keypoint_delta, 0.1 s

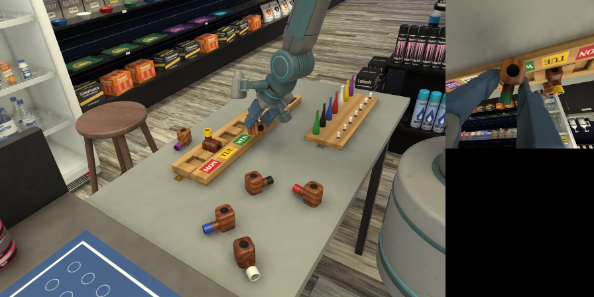R 43 466 837, -38 82 42, -90 -22 -38, 37. Base. Camera 559, -4 55 84, 100 8 0

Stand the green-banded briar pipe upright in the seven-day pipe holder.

R492506498475482514497490510 B500500500
